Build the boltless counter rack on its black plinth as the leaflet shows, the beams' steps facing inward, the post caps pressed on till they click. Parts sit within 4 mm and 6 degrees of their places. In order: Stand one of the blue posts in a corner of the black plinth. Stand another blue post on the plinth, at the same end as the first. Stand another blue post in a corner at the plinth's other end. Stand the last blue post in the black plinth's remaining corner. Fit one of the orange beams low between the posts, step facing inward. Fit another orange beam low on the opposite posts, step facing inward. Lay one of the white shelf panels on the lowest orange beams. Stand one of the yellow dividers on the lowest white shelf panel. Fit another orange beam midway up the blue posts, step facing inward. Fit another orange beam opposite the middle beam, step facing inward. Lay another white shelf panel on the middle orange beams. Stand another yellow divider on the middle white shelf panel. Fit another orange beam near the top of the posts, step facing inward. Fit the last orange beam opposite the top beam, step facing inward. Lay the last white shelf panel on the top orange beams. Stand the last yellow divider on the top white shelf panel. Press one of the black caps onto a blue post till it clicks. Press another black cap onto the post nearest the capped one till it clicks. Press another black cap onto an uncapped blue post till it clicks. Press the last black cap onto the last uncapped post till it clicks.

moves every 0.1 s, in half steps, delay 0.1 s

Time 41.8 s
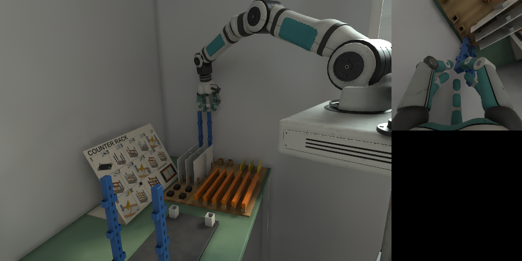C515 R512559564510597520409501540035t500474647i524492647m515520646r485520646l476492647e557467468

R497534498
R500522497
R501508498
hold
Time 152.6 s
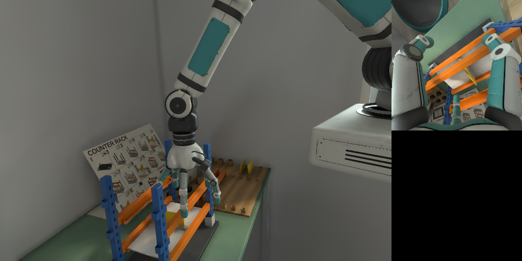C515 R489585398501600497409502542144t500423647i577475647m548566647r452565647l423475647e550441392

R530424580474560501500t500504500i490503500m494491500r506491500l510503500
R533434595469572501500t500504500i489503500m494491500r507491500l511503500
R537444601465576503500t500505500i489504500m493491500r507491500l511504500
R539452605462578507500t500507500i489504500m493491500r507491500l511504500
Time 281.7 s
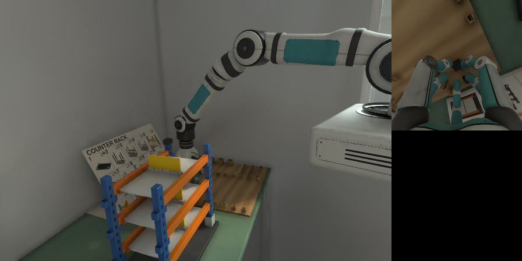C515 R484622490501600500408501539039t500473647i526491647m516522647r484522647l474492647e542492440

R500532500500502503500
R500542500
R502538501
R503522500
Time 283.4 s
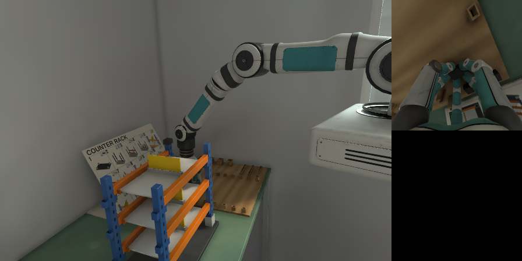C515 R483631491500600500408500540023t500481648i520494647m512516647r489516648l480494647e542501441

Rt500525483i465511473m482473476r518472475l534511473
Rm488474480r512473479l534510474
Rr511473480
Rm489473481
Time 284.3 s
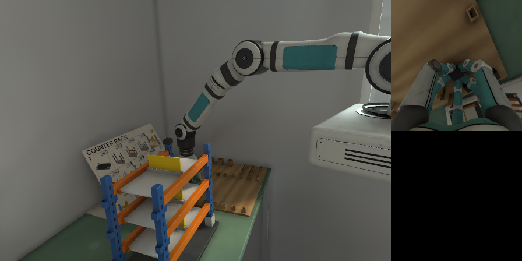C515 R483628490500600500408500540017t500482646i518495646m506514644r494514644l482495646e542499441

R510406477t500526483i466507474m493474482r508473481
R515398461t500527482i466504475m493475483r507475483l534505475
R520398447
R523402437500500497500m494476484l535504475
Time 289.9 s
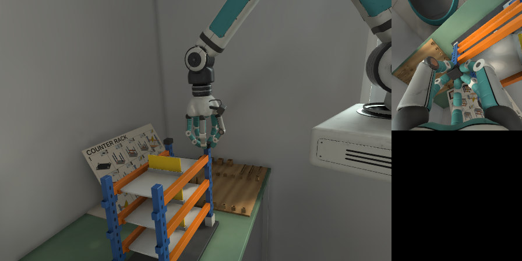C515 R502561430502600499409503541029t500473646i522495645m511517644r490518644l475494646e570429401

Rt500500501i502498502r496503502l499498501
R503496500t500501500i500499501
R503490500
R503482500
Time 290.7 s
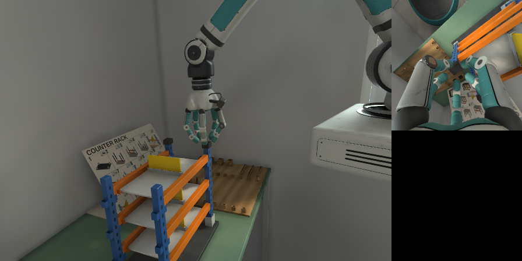C515 R502556431502600499409502541039t500472646i526491647m516522647r484522647l473491647e573428399

R491494588
R477536590
R464566581502500501500
R457580567
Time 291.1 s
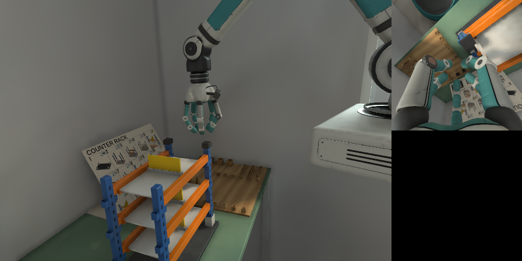C515 R500555448502600498409503541039t500472646i526491647m516522647r484522647l473491647e569432407

R452588557
R451590551
R449592547502498504500
R448592546
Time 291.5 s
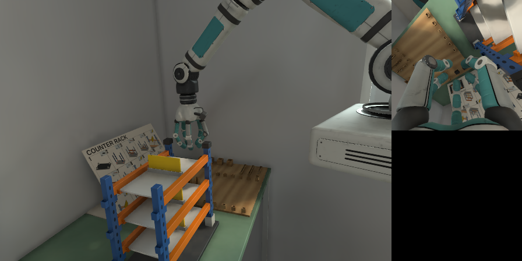C515 R489574462502600498409503541039t500472646i526491647m516522647r484522647l473491647e554447419

R449592544
R449592541
R450590540
R452588537503500502500
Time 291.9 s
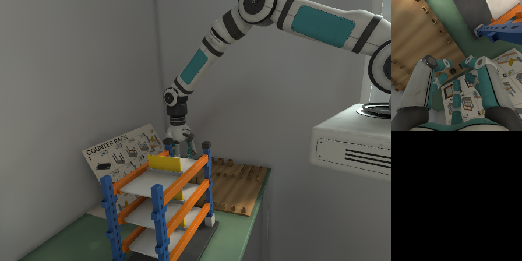C515 R477595472501600499409502541039t500472646i526491647m516522647r484522647l473491647e543468428

R456586535
R461582531
R470568523
R483552512
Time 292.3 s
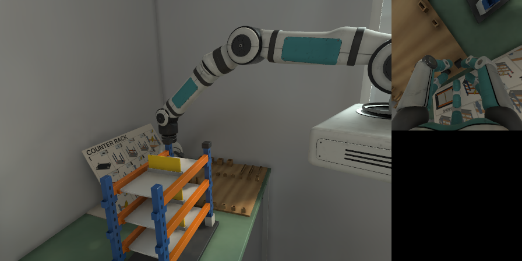C515 R467614481501600499409501541039t500472646i526491647m516522647r484522647l473491647e536494433

R494528505
R500508500500498503500
hold
hold
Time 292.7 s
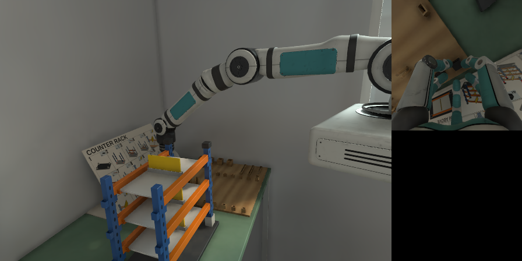C515 R465621482500600500408500540039t500472646i526491647m516522647r484522647l473491647e536504434

R500516500
R499536502
R502544501
R502538501502500501500
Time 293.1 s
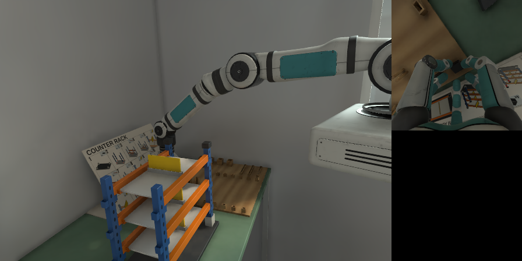C515 R464626483500600500408500540039t500472646i526491647m516522647r484522647l473491647e536509433

R503522500
hold
hold
hold
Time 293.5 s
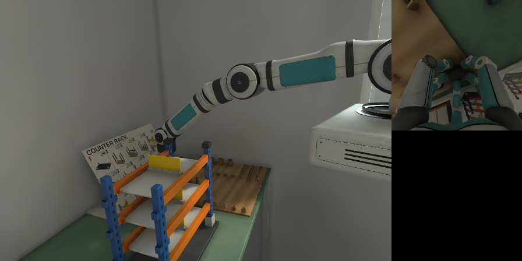C515 R464631483500600500408500540039t500472646i526491647m516522647r484522647l473491647e536515433

Rt500503500i496501500m498497500r502497500l504501500
Rt500505500i495502500m497496500r503496500l505502500
Ri495502500m497496500r503496500l505502500
Rt500505500i494502500m497496500r503496500l505502500
Rt500505500i494502500m497496500r503496500l505502500
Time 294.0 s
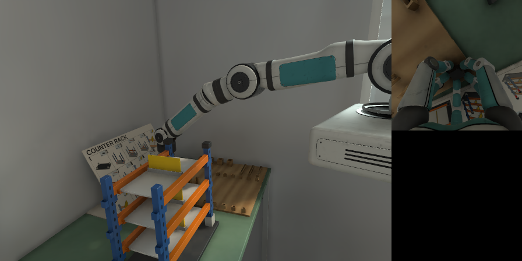C515 R464631483500600500408500540031t500477646i522493647m514519647r486519647l477493647e536515433

Ri494502500m497496500r503495500l506501500
Rt500505500i499500499m496495499r504495499l501500499
Rt500505498i491503496m495493496r505493496l509503496
Rt500514492i477507486m487482487r513483487l522507486
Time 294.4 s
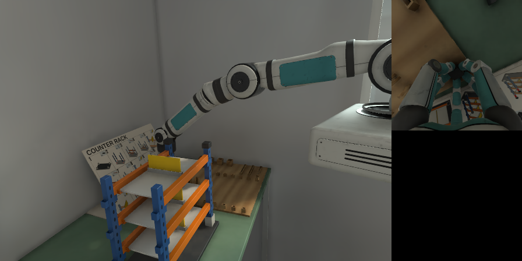C515 R464631483500600500408500540023t500481647i520494648m511516648r489516648l480493648e536515433

Rt500523485i466511475m481473476r519473476l533511476
Rt500525483i465511472m483472475r517472475l535511473
Rm487473478r512473479l535510473
Ri466506474m489475480r511475481l535504475
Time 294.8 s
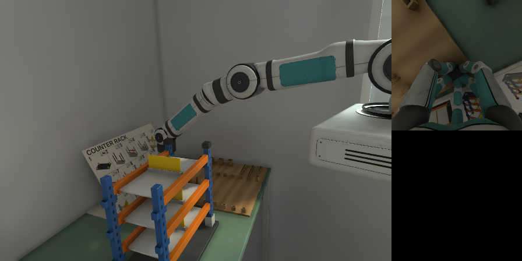C515 R464631483500600500408500540016t500481647i517499646m506513644r495513644l481499646e536515433

Rr510475482l535502475
Rm489475481
R503486500
R503468500t500526482i465505474m490475482r509476483l535504474
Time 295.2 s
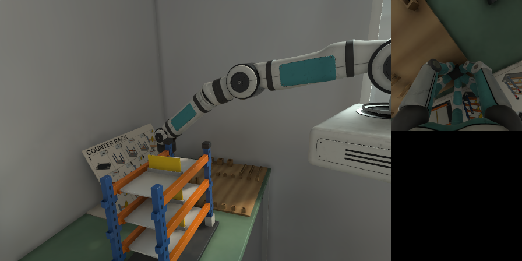C515 R464631483500600500408500540015t500480647i517498646m506512644r495512644l482497646e536514433

R500440497
R496412495i465505474m491476483r508476484l536503474
R485394486
R469394474t500527481i465504473m492476483r506477484
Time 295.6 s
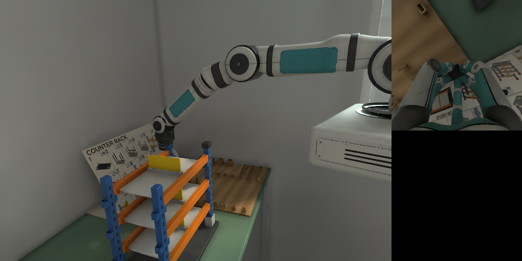C515 R463616482499600500408499540015t500480647i517497646m506512644r495512644l482497646e536503433

R449406461
R433424449m493477484r505477485
R427438435
R433446422t500528481i464504473m494477485r504478486l536503473
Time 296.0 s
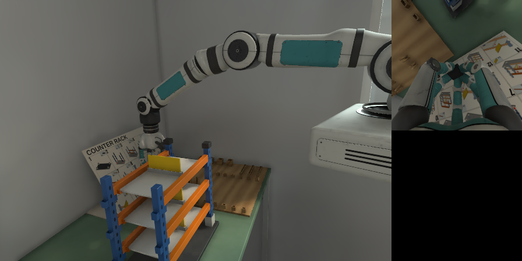C515 R450597472500600500408500540015t500480646i517497646m506512644r494512644l482496646e533494427

R446446412498500499500
R465446403
R479444399500500500500i464503473m495478486r503478487l537502473
R488444396
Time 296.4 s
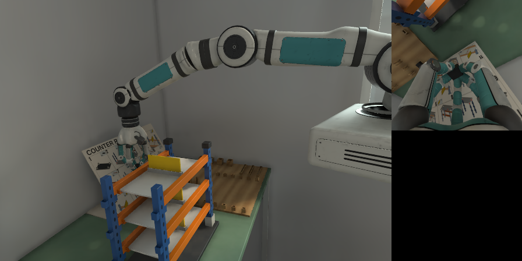C515 R438586452501600500408501540015t500480646i517497646m506512644r494512644l482496646e528492417

R497446395m496478487r502479488
R502446394498500499500
R507444395t500529480m497478487r501479488
R510446394
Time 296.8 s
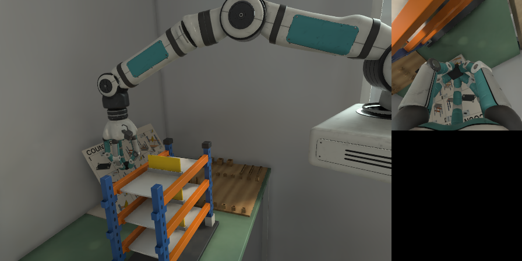C515 R437574429501600500408501540015t500480646i517496646m506512644r494512644l482496646e529476406

R512446394i464502473m498479488r500479489l537502472
R512446394
R513448397500502497500m499479489r499480490
R514452398
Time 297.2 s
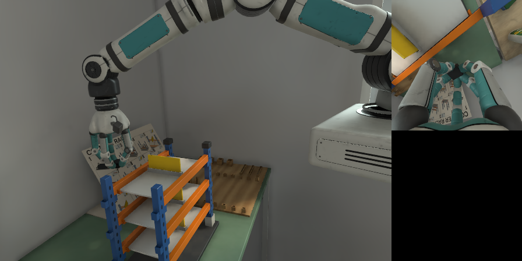C515 R439561402502600500409501541015t500480646i517496646m506512644r494511644l482496646e533462392

R514456402t500529479i463502472m500479489r498480490l537501472
R511460406
R510474420m501480490r497480491
R510492440
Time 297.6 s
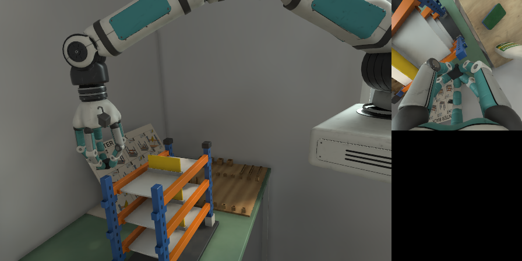C515 R441554383502600500409502541015t500479646i517496646m507511644r494511644l481496646e536457384

R507502465i463501472m502480490r496481491
R502500487t500530479m502480491r496481492l538500472
R504498498
Rm503481491
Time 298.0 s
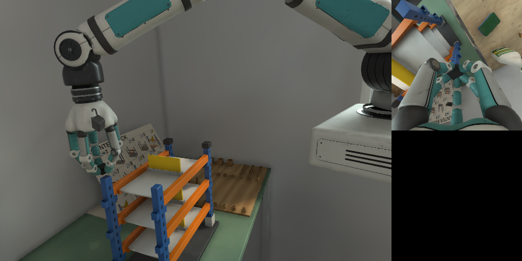C515 R441554377502600500409502541015t500479646i517496646m507511644r493511644l481495646e536456380

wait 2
Rm504481491r495482492l538499471
R502502501
R502506504498498499500
R504508505
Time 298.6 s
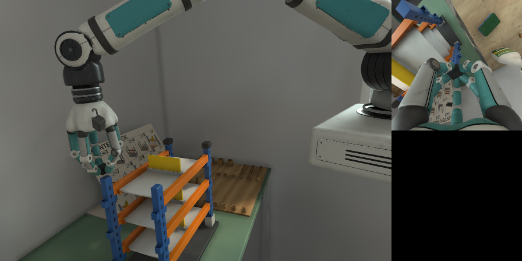C515 R441555377502600500409502541015t500479646i517496646m507511644r493511644l481495646e536456381

R503508502
R503508502
R503508502500498500500
R503510502
